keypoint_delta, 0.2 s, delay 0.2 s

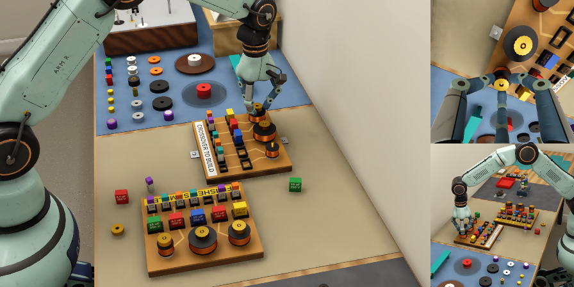R 67 740 1061, 2 100 -2, -99 1 -11, 30, tips 0 -23 146, 20 12 146, -20 11 146. Base. Camera 809, -3 63 78, 100 5 0

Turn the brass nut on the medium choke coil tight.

R504499497496501518493499492t500499500i500500500m499500501 B500500500
